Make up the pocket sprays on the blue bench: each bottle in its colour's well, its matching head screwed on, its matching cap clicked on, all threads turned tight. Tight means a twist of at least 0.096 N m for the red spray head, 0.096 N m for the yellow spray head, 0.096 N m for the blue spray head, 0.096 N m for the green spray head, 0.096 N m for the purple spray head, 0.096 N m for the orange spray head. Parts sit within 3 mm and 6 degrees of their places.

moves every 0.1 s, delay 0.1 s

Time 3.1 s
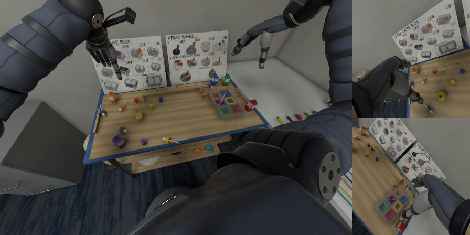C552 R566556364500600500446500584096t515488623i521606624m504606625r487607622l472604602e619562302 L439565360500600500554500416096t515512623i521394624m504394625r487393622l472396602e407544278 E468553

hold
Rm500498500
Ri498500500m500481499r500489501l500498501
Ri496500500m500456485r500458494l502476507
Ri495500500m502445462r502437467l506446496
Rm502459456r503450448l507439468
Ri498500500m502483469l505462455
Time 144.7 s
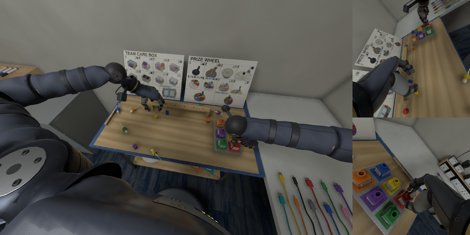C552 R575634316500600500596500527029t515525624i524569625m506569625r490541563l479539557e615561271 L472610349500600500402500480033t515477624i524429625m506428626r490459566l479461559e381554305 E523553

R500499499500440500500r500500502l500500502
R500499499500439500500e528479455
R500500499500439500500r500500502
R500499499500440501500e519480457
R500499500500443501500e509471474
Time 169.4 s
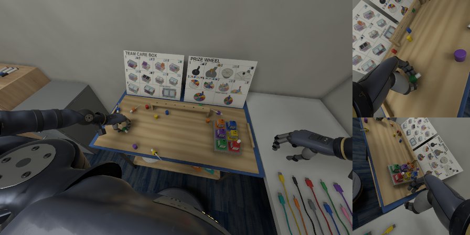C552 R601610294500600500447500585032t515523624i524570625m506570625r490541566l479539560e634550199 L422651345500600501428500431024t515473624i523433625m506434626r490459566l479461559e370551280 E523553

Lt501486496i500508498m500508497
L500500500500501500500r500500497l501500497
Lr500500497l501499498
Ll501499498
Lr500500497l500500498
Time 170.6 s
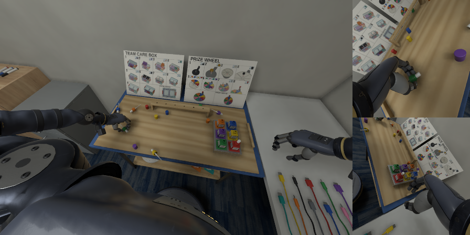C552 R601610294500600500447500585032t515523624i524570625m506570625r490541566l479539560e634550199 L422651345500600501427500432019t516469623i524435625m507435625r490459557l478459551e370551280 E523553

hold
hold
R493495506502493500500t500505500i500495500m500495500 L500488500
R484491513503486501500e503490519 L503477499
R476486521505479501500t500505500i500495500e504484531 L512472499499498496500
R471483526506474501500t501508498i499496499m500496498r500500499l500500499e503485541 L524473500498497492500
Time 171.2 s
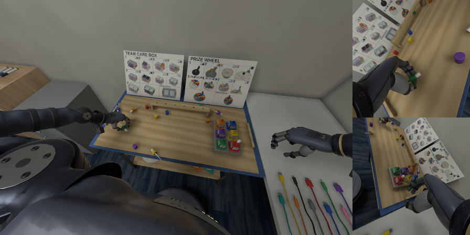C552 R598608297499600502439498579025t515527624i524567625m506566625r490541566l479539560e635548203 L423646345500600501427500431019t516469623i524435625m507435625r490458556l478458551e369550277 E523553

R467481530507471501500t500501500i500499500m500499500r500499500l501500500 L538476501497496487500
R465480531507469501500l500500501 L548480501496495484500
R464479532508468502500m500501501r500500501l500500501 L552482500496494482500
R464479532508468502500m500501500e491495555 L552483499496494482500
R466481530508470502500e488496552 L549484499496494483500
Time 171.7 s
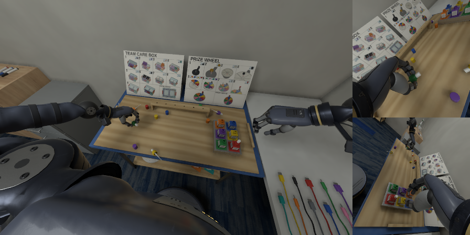C552 R580598312493599513407489536020t515529624i524565625m506564625r490540566l479539560e635542228 L444634345523597496435513425019t516469623i524435625m507435625r490458556l478458551e369551279 E523553

R469482528507472501500e485497549 L545486500496494485500
R475486523506477501500e485499541 L537488499497496487500
R482489516504484501500 L527491499498497490500
R487492511503488501500 L520493499498498493500
R489493509503490500500 L518494499498498494500
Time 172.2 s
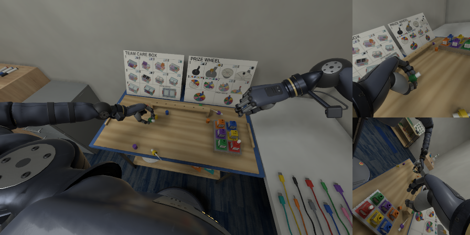C552 R565589326484597519402485490021t515529624i524565625m506565625r490540567l479539560e628541251 L466626344547588494446523419019t516469623i524435625m507435625r490458556l478458551e372553288 E523553

R489494510503490500500e495500511 L518495499499497494500e503509506
R489494511503490501500e489499519 L517495500499497494500e504508506
R489494510502490501500 L517494500499497494500e505505508
R491494508502492500500 L515495500499498495500e504501511
R492495507501493500500 L512496500499498496500
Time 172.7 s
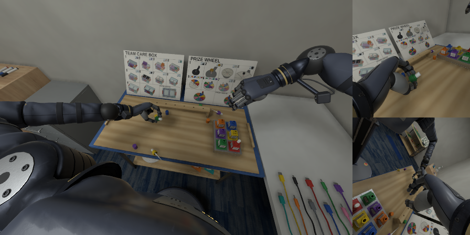C552 R559585332479596520406485471021t515529624i524565625m506565625r490540567l479539560e622540261 L475623344556582493451526417019t516469623i524435625m507435625r490458556l478458551e374556292 E523553

R493496507502493500500 L512496500499498496500
R493496506502493500500 L512496500499498496500
R493496507502493500500 L512496500499499496500e505496512
R493495507501494500500e490504512 L512496499499499496500e505495512
R492496507501494500500e491506512 L512495500499499495500e506496512
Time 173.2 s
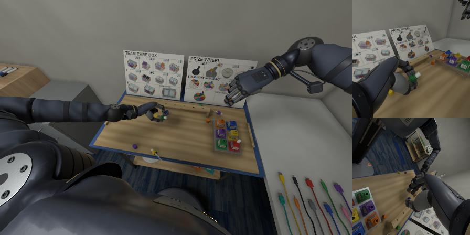C552 R555583335476595520410486458021t515529624i524565625m506565625r490540567l479539560e617540268 L482622344562578493456528415019t516469623i524435625m507435625r490458556l478458551e377555298 E523553

R492497506502493500500e490506513 L512495500499498495500
R491501508502493500500 L522493499498497493500
R489509510502493500500 L539488499497495487500
R490514509501495500500e491505509 L551485499496495483500e527516536
R494513506e494507507 L555484499496494482500e530526534
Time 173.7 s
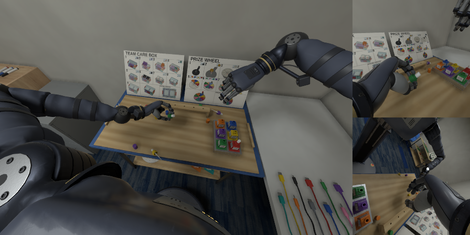C552 R550583340474594520416488447021t515529624i524565625m506565625r490540567l479539560e612544275 L494617345572569495464531412019t516469623i524435625m507435625r490458556l478458551e383554309 E523553

R498508503e497506503 L555484499496493482500e533533531
R499504500e499504501 L554484498496494482500e536538527
R499501500 L552484498496494482500e537543520
L551485498496493483500e539547515
L546487499496494485500e538548507
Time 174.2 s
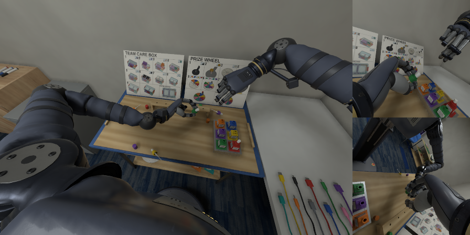C552 R548587341473594519417488445021t515529624i524565625m506565625r490540567l479539560e610546277 L523608344591542499484533407019t516469623i524435625m507435625r490458556l478458551e401572324 E523553

L538489499497495487500e533544501
L528492499498496490500e525534497
R500499499 L518495499499498494500e517523496
L510497500499499497500e509514496
Le504509497
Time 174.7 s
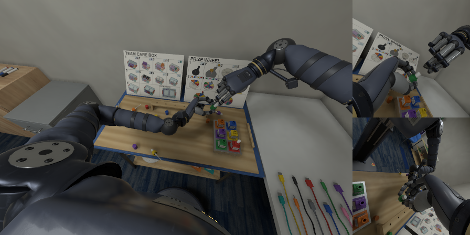C552 R548588341473594519417488445021t515529624i524565625m506565625r490540567l479539560e609546277 L542602344597522504498530404019t516469623i524435625m507435625r490458556l478458551e416592325 E523553

hold
hold
hold
hold
R499507501
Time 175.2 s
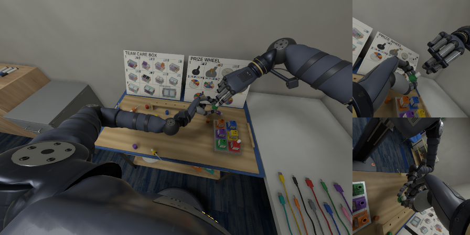C552 R548587341473594519417488445021t515529624i524565625m506565625r490540567l479539560e610546277 L543602344598521505498529404019t516469623i524435625m507435625r490458556l478458551e417594324 E523553

R497513503
R496516504500500499500
R496515504
R497512503
R498507502t500504500i500496500m500496500
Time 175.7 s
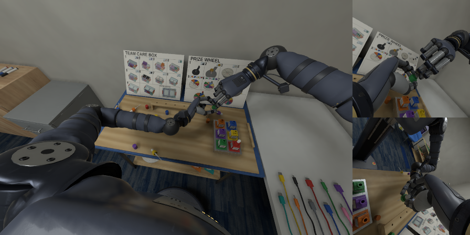C552 R546594343474595519417488445021t515529624i524565625m506565625r490540567l479539560e608549278 L543602344598521505498529404019t516469623i524435625m507435625r490458556l478458551e417593324 E523553

R498503500t500505500i500495500m500495500
R499502500501499500500t500505500i500495500m500495500
Rt500504500i500494500m500495500
Rt500504500i500494500m500495500
Rt500504500i499494500m500495500e500497500
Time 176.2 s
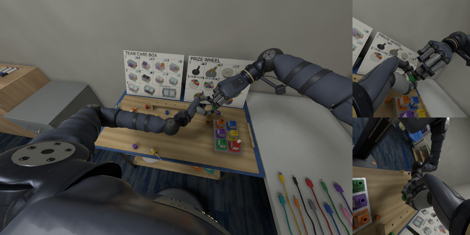C552 R546596343474594520417489445009t515534624i524558626m506558625r490540567l479539560e608550279 L543602344598521505498529404019t516469623i524435625m507435625r490458556l478458551e417593324 E523553

R500500499500501500500t500499500i499499500m500495500
Rt500504499i499497499m500499499r500500499
Rt501510497i499495498m500497498r500500498l500500498
Rt502516495i499493497m500495497r500500497l501500497
Rr500500497 L500499500
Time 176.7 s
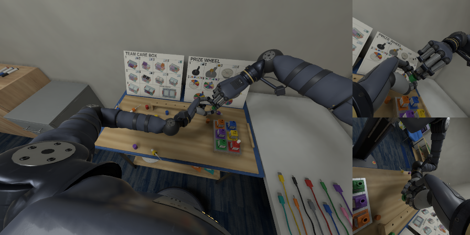C552 R546596343474594520417489445006t515535625i524556626m506556626r490540565l479539559e608550279 L543602344598521505498529404019t516469623i524435625m507435625r490458556l478458551e417594324 E523553

Ri498493498m499493497r500500497l501501497
Rr500500497
Ri498492497m499492496r500500497l500500498 Lt501491498i499504499m500505498r500499500
Rr500500497l500500498 L500500500t501497500i500501500m500502500e500505498
R500500500500500501500t502514495l500500498 L501500500t500501500i500499500m500499500r500501500e500508496
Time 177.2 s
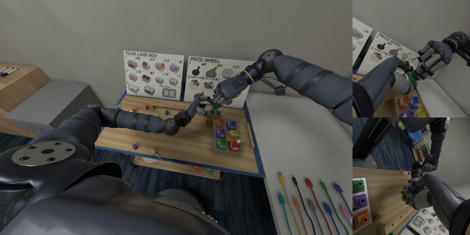C552 R546596343474594520417489445005t514536624i524555626m506556626r490540561l479540555e608550279 L543602344598521505498529404020t515470624i524435625m507435625r490458556l478458551e417594324 E523553

Rt502515495r500501497l500501498 L501500499501500500500t500502500i500498500m500498500r500501500e500507495
Ri498492497m500494497l500501498 Lt500503500i500496500m500497500e500505496
Lt500503500i500496500m500496500
Rr499501499l500501498 L498500500i500498500e497505495
L489497500t500503500i500499500r500500503l500502504
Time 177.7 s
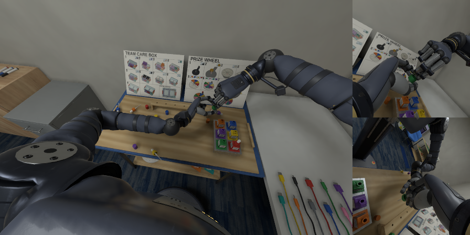C552 R546596343473594520417488445004t514536624i524555626m506555625r491541557l479541552e608550279 L543602344598521505498530405028t515474624i524431625m507431625r490458556l478458551e417596322 E523553

L477496499499500500500t500503500i500499500m500499500r500501503l500501503
Rr500501499 L466494499500502502500i500498500r500501507l501502506
R500500498500499499500 L460495499503505506500t500502500l501501503
R504504492499496497500 L459498502508510513500r500500503l500500502
R509508484497492494500 L461501504511514520500r500500502l500500502
